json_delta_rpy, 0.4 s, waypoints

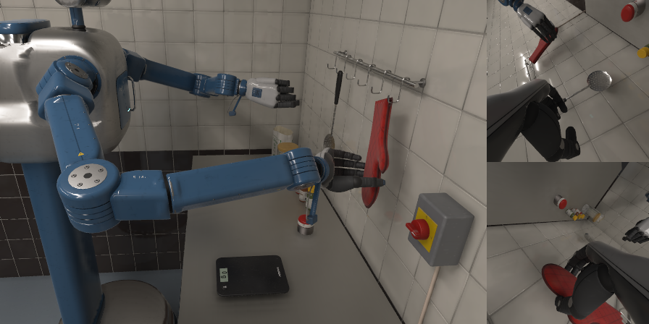R 916 -491 367, 99 4 -12, -8 92 -38, 64, tips 22 26 176, 30 111 178, 5 111 178, -18 109 172, -39 111 155. L 822 53 451, 92 38 -14, -38 92 -1, 23, tips 24 -35 154, 24 -98 156, 9 -62 106, -14 -58 93, -30 -56 84. Camera 488 -1302 804, 9 90 -42, 100 -9 2

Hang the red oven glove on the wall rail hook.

{"right": {"position": {"x": 16.5, "y": -2.5, "z": -2.4}, "rotation": {"roll": -0.9, "pitch": -4.7, "yaw": 0.1}, "grip": 0.36, "thumb": {"thumb_x": -0.3, "thumb_y": 23.6, "thumb_z": -4.8}, "index": {"index_x": 0.3, "index_y": -15.1, "index_z": -1.5}, "middle": {"middle_x": 0.7, "middle_y": -6.8, "middle_z": -1.2}, "ring": {"ring_x": 0.2, "ring_y": -3.6, "ring_z": -0.5}, "little": {"little_x": 0.0, "little_y": -0.2, "little_z": 0.0}}, "left": {"position": {"x": -1.1, "y": 0.6, "z": 0.8}, "rotation": {"roll": 0.2, "pitch": 0.0, "yaw": -0.3}, "thumb": {"thumb_x": 0.3, "thumb_y": -0.2, "thumb_z": 0.4}, "index": {"index_x": -0.2, "index_y": 0.6, "index_z": -0.2}, "middle": {"middle_x": 0.0, "middle_y": 0.2, "middle_z": -0.5}, "ring": {"ring_x": 0.0, "ring_y": 0.0, "ring_z": -0.9}, "little": {"little_x": 0.3, "little_y": -0.1, "little_z": -0.4}}}
